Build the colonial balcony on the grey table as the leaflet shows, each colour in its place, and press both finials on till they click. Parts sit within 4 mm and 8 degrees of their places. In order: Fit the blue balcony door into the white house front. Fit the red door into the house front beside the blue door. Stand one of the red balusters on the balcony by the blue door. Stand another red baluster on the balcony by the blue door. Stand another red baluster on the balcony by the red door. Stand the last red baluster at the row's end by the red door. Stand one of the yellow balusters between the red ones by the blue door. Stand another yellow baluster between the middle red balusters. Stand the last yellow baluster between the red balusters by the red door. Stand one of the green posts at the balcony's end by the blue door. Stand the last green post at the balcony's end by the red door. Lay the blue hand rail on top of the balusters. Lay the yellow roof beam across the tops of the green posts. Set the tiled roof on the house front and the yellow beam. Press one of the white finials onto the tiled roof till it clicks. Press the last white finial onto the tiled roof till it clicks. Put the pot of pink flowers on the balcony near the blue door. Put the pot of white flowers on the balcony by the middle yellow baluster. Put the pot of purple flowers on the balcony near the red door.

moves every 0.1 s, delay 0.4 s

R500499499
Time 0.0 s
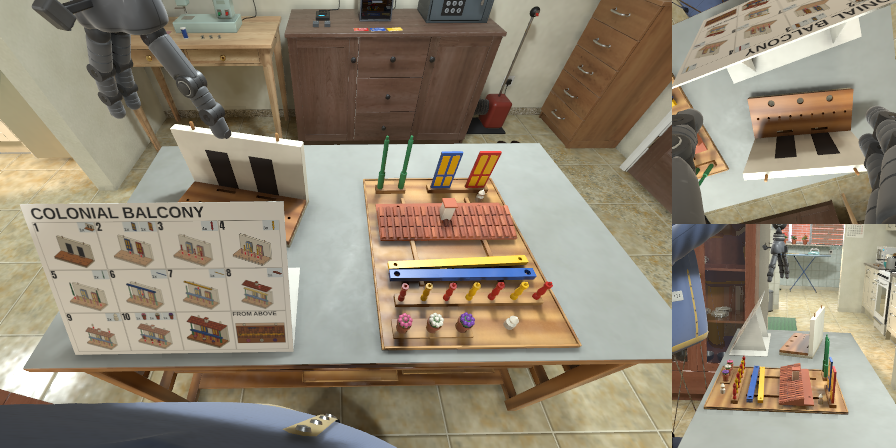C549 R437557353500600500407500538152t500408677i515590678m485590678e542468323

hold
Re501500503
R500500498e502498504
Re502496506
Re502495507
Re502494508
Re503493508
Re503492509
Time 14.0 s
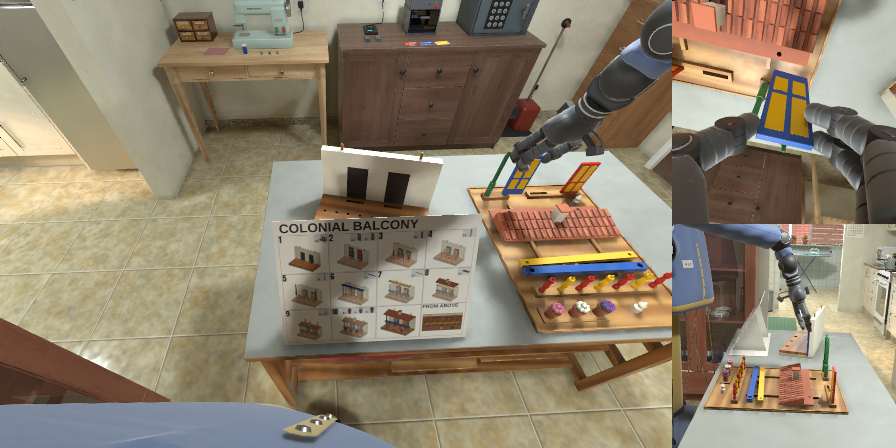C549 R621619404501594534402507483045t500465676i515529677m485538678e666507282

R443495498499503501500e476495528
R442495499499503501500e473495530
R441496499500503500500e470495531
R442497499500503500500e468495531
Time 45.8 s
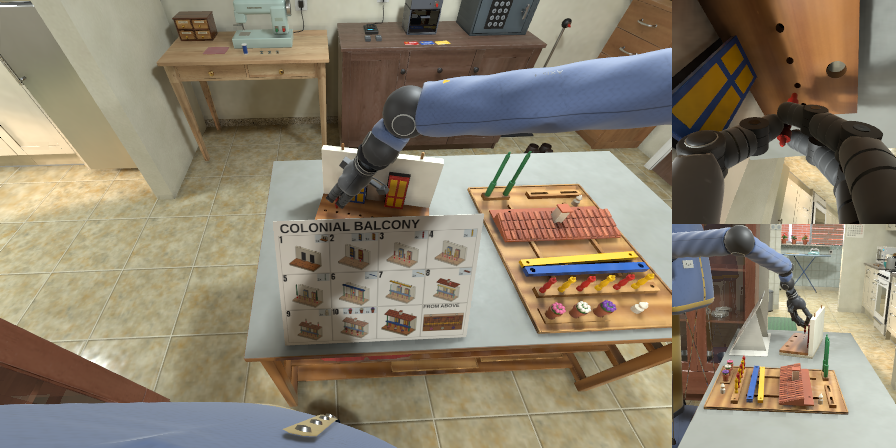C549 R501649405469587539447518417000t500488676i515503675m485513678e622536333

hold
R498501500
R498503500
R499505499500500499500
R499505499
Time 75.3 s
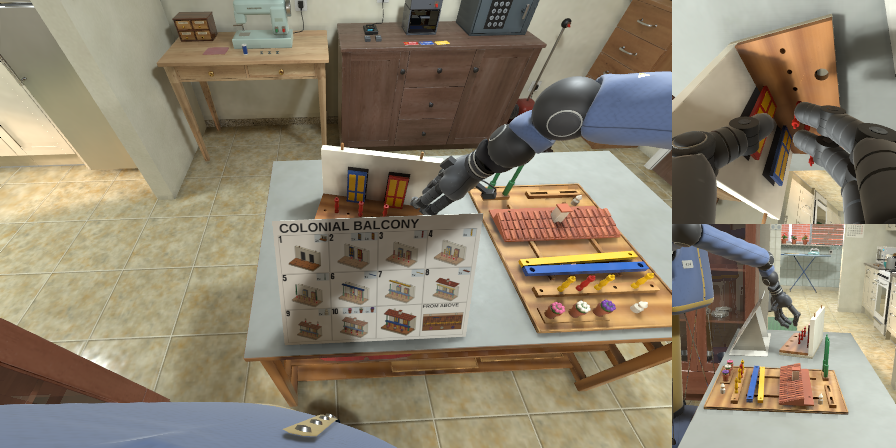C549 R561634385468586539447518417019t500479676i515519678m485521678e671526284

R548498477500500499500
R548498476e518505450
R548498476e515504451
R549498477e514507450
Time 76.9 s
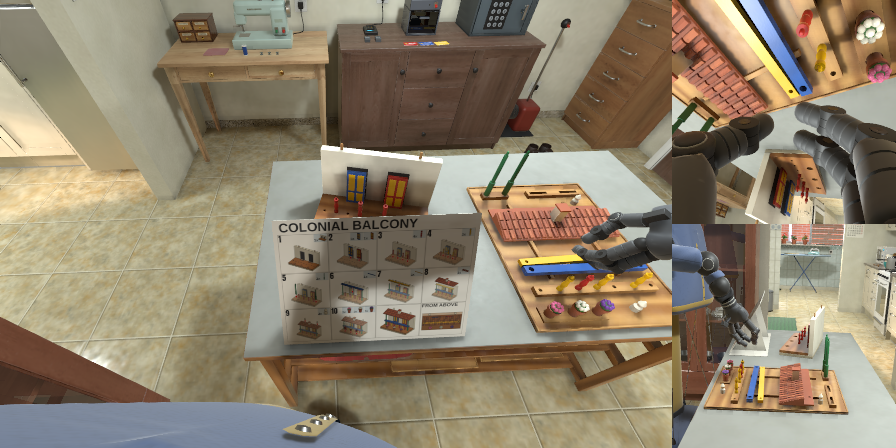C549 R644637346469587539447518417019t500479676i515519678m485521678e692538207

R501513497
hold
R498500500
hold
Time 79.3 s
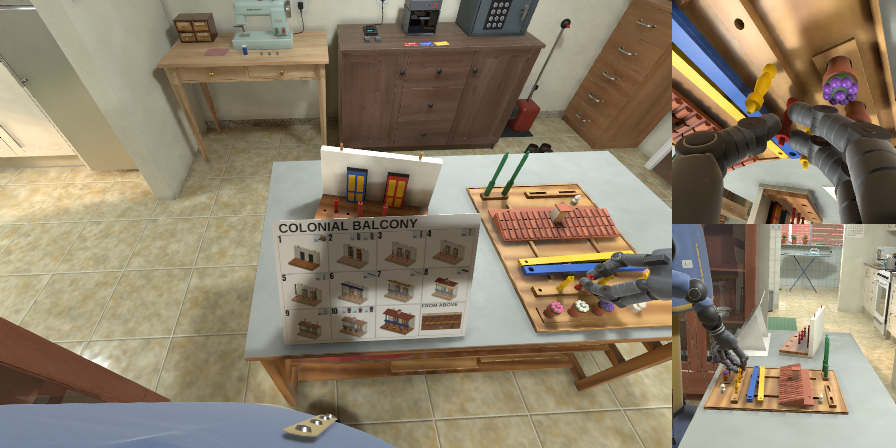C549 R654659341470587539447518417005t500486677i515512678m485515678e693545205

Rt500512496i500494497m500491497
Rt500513494i500491496m500489495
R499498499m500488495
R499495499i500495498m500486495
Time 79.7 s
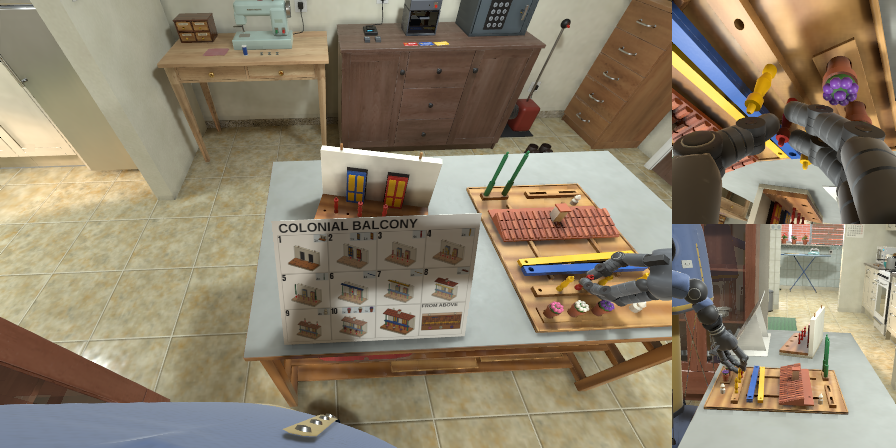C549 R654659341470587539447518417004t500486677i515509678m485515678e693545205

R499486500t500509496
R497475501
R490463505
R481456509
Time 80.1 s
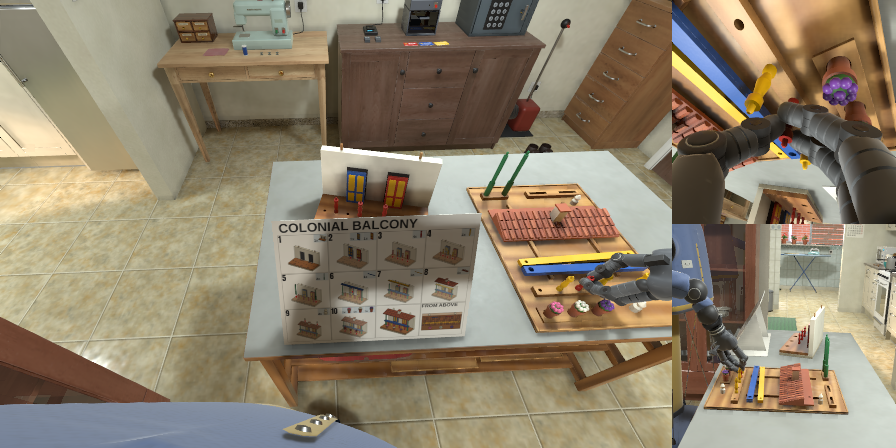C549 R654659340470587539447518417000t500490675i515503675m485515678e693545205

R472455514e499483514
R465458518
R458465523
R453475525
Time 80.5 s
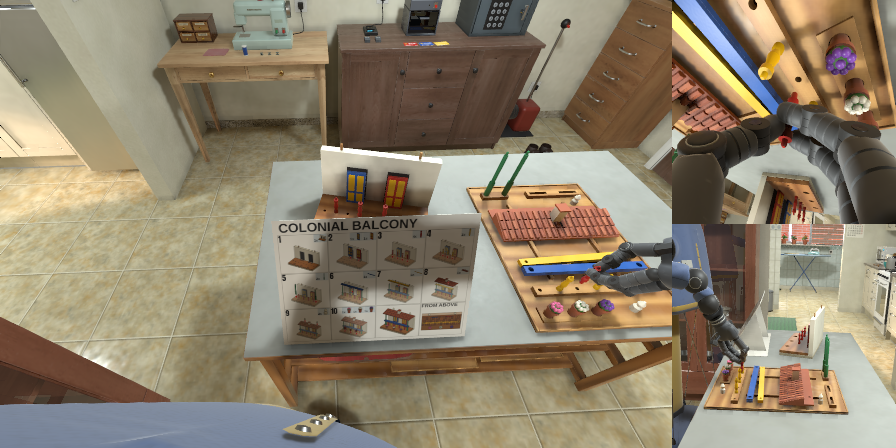C549 R650645343470587539447519417000t500489675i515502675m485515678e693542205

R450485526e497486541
R449492526e495487544
R448497527e494490546
R447500527e492495549
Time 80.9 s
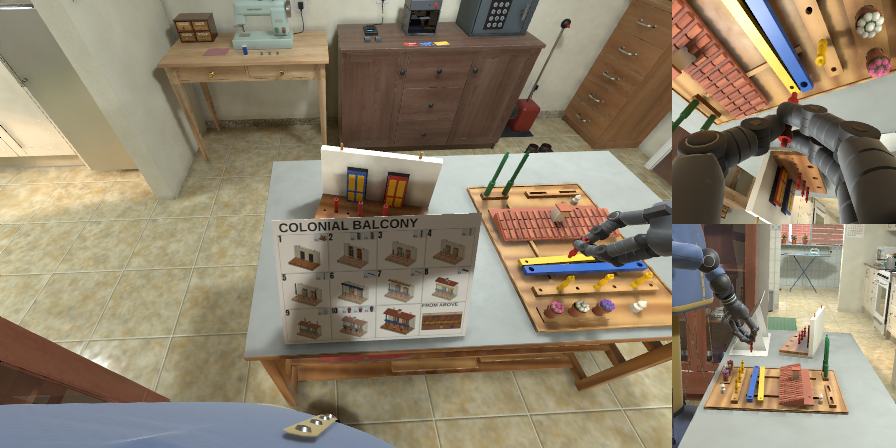C549 R634631352470587539447518417000t500489675i515502675m485515678e692534217

R448502528e490496550
R448505527e487498552
R448505527t500509497m500485494e485497551
R448505527e483499551
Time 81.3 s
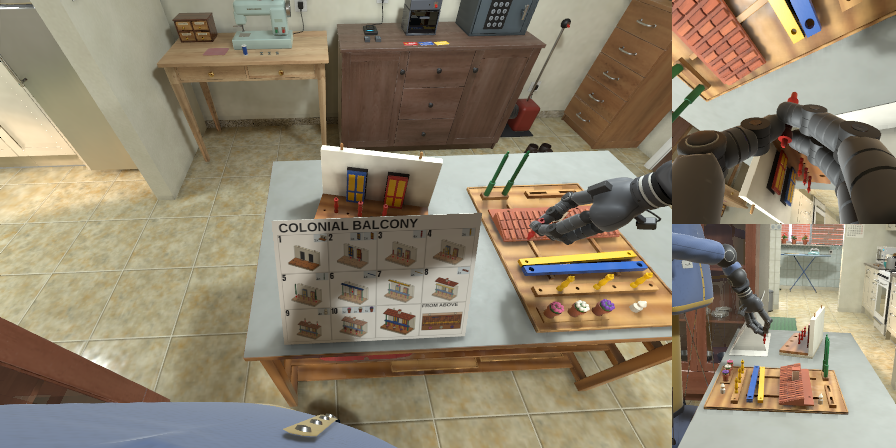C549 R612630363470587538447518417000t500489675i515502675m485515678e689529237

R448507527e480503553
R448507527e479504551
R448508527e476504551
R449510526e474505549
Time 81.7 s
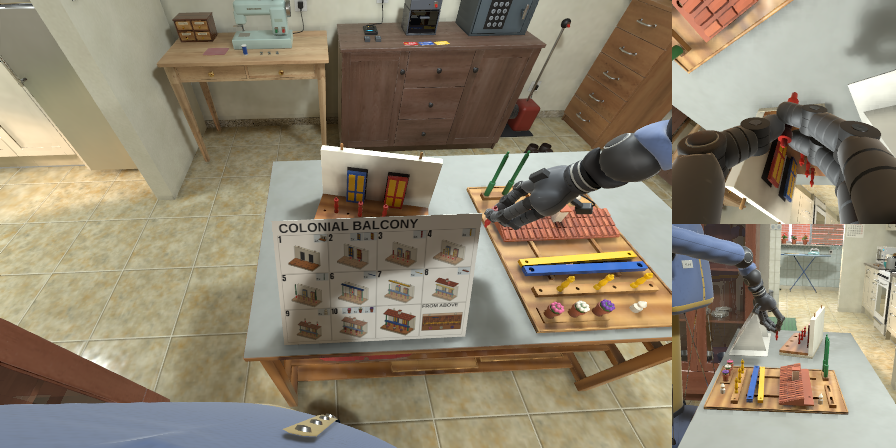C549 R591632375470587538447518417000t500489676i515502675m485515678e682526261

R453513524e475510545
R458517520e477513539
R469521515e482516530
R477524510e487519522
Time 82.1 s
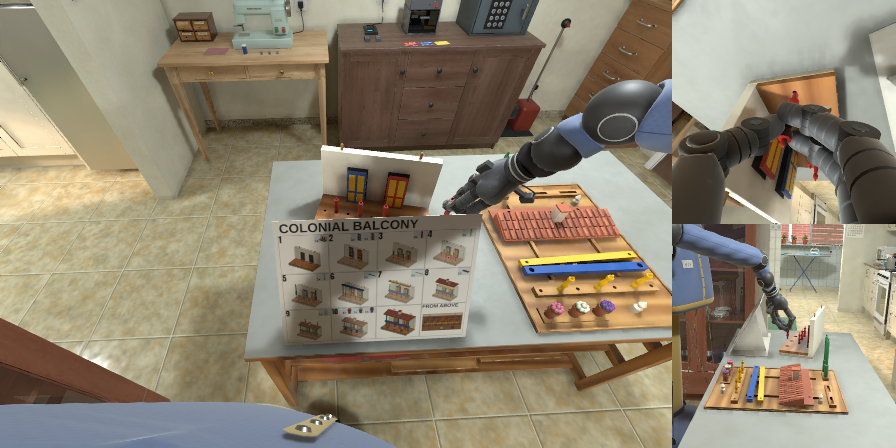C549 R570637386470587538447518417000t500489676i515502675m485515678e671527283

R488521505e493516512
R495517500
R499507499
R499501500
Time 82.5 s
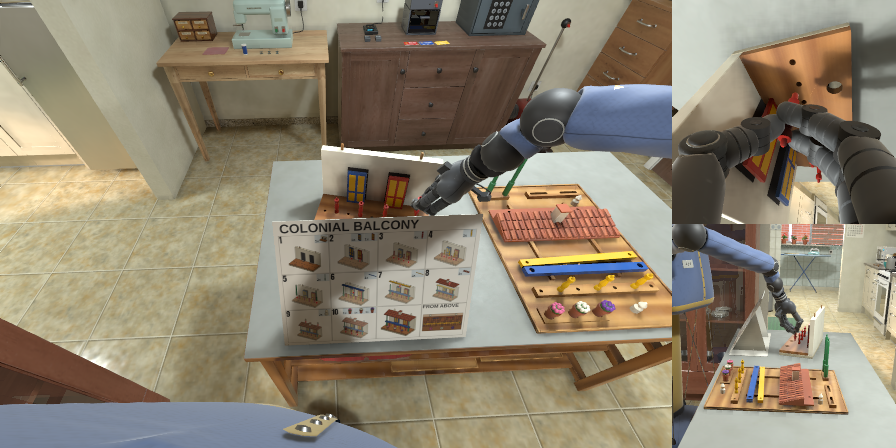C549 R556646393470587538447518417000t500489676i515502675m485515678e663533298

hold
R498499499
hold
hold
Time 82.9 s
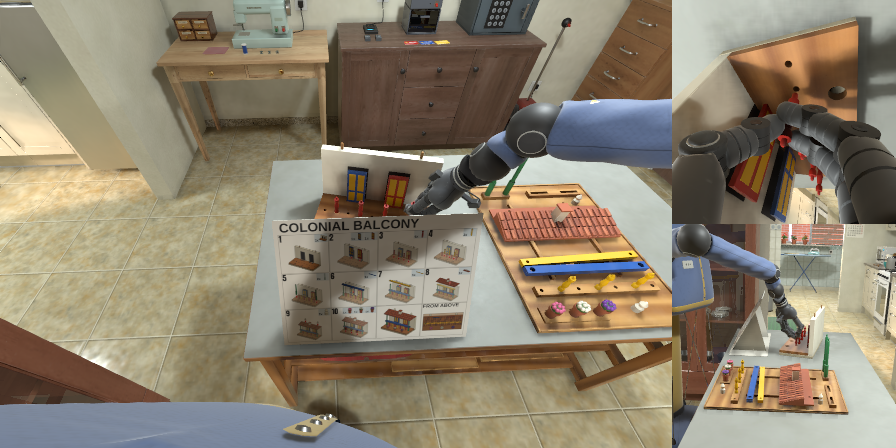C549 R555650394470587539447518417000t500489676i515502675m485515678e662535299

R499500500
R499502500
R499504501
R499505501
R499505500
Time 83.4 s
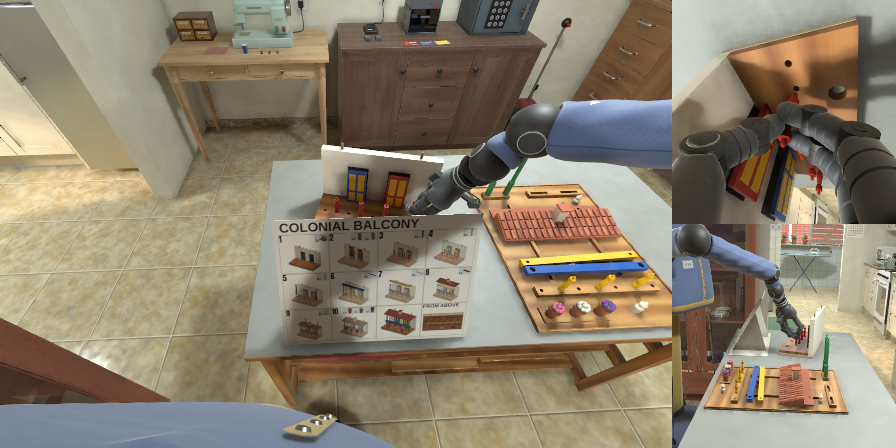C549 R555650394470587539447518417000t500489676i515502675m485515678e662535299

R499505499m500484493
R499504499
R499504500
R499504500
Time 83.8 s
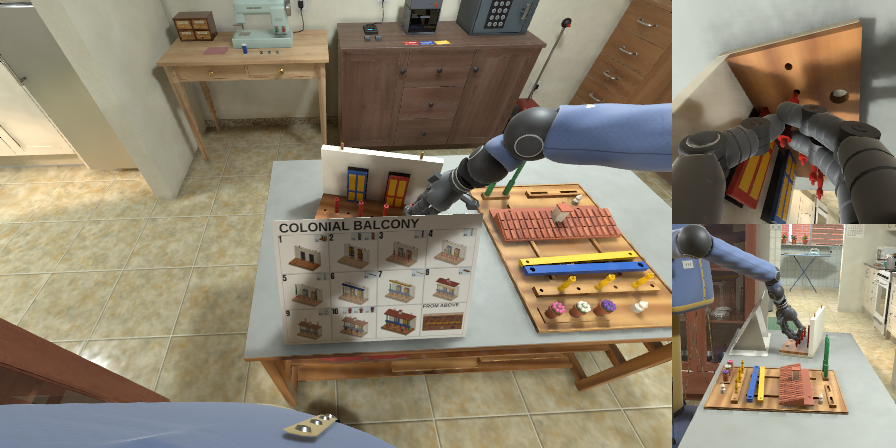C549 R555653394470587539447518417000t500489676i515502675m485515678e661537300

R499505499
R499504499
hold
hold
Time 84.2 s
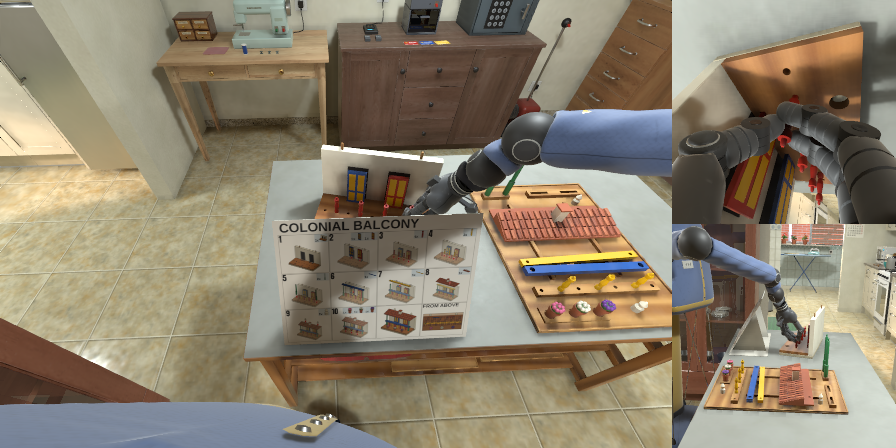C549 R555655394470587539447518417000t500489676i515502675m485515678e661539300

hold
hold
hold
R498500499
hold
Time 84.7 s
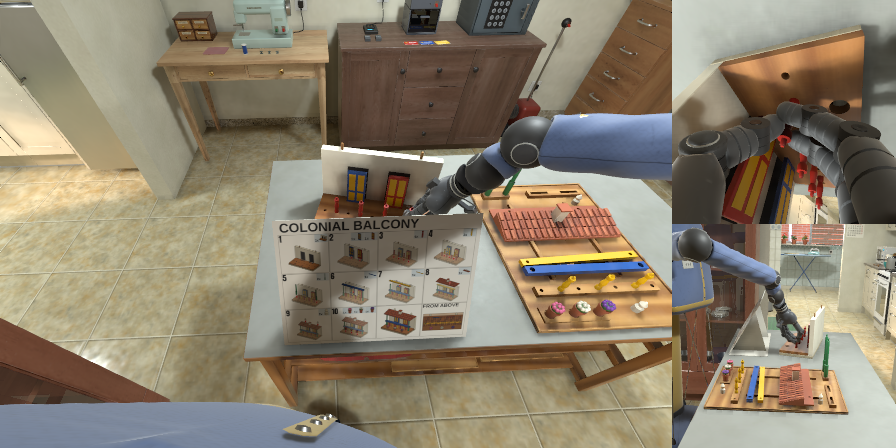C549 R555656394470587539447518417000t500489676i515502675m485514678e661540300

hold
R499499500
hold
hold
hold
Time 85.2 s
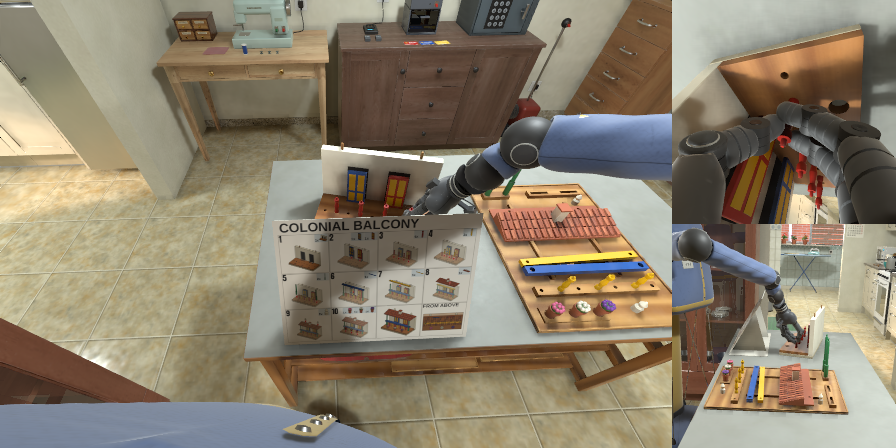C549 R555656394470587539447518417000t500489676i515502675m485514678e661540300

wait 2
R498499499t500505498i500498499m500492497
Rt500501500i500499500m500499500
Rt500498500i500502500m500501500
Rt500497500i500503500m500502500
Rt500496500i500504500m500503500
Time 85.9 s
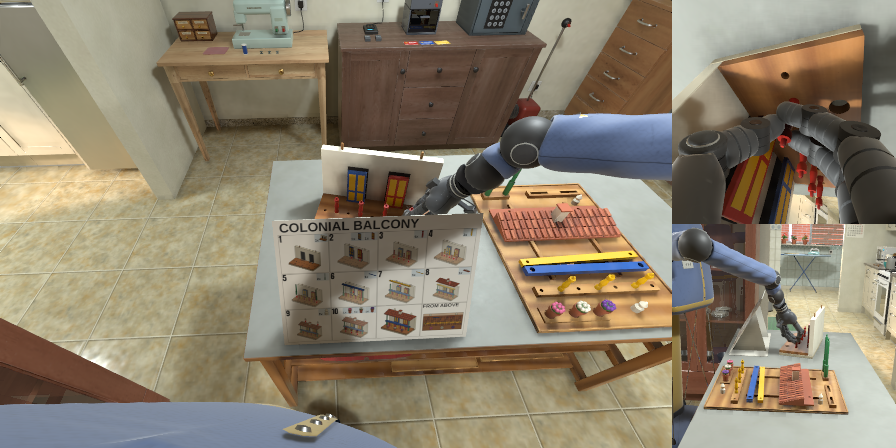C549 R555656394470587539447518417000t500489676i515502675m485514678e661540300

Rt500492500i500512501m500507499
Ri500513502
Ri500511502m500502500
Ri500506502m500499500
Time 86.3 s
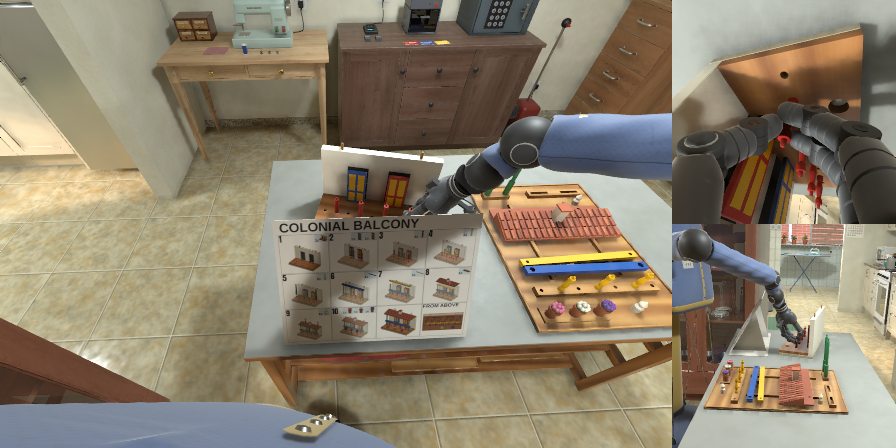C549 R554656394470587539447518417002t500486676i515504675m485517679e661540300

Ri500503501m500498500
R499493500i500502501
R499482500m500499500
R502472498
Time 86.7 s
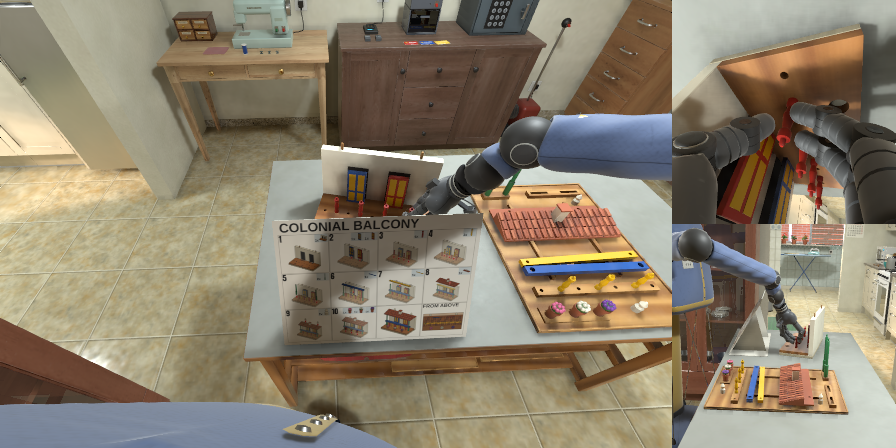C549 R554656394470587539447518417018t500479676i515517677m485522678e661540300

R509465495
R520468491e515483477
R531477487e520486469
R541485484e525492461
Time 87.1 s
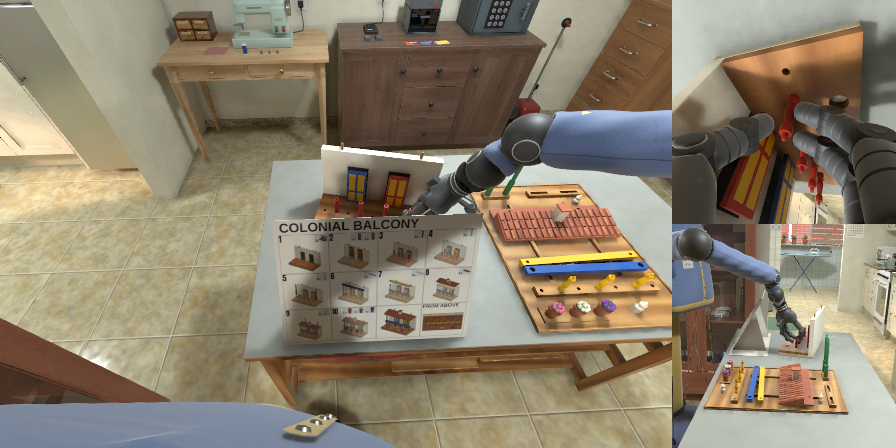C549 R554652394470587539447518417019t500479676i515519678m485521678e662536299

R547492481e528501456
R550496479e528504453
R551498480e525503453
R551498480e523503452
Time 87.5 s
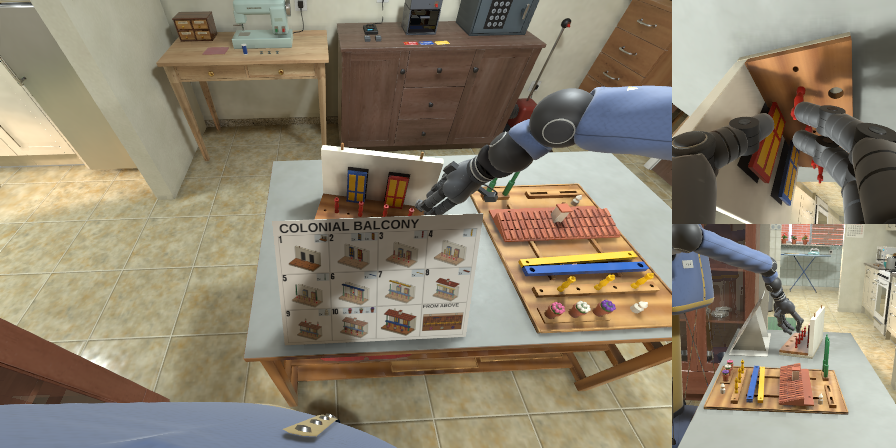C549 R565640390470587539447519417019t500479676i515519678m485520678e670530286

R550498480e520505454
R550500479e519506453
R551500479e517506453
R551500479e514506455
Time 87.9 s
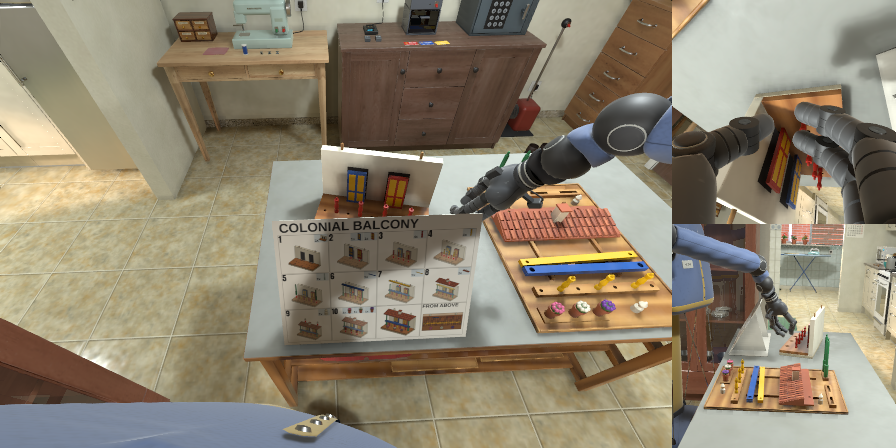C549 R587639382470587539447518417019t500479676i515519678m485520678e681531266

R551500479e511506458
R551500480e510506459
R551499480e508506461
R551500479e507506461
